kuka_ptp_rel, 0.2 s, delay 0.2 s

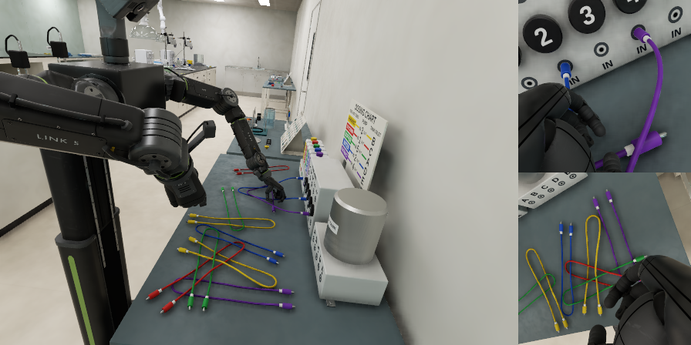R joints 26 110 -34 129 138 -57 73, 328 -254 364, -24 92 -32, 43 -19 -88, 11, tips 14 23 91, 15 56 92, 5 37 62, -8 34 55, -18 33 50. L joints 75 51 -128 82 -6 -12 134, 536 282 22, 2 -32 -95, -100 -7 0, 10, tips 15 -23 90, 14 -55 92, 6 -36 62, -8 -34 56, -18 -33 50. Torso joints 877. Base. Camera 470 -755 628, -1 91 -41, 99 6 9

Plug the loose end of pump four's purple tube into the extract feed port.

R: PTP_REL {A1 0.07, A2 0.06, A3 0.00, A4 -0.02, A5 0.09, A6 -0.07, A7 -0.03}
L: PTP_REL {A1 -0.25, A2 -0.45, A3 0.09, A4 -0.06, A5 0.12, A6 -0.41, A7 0.02}
L: GRIP(10.2)
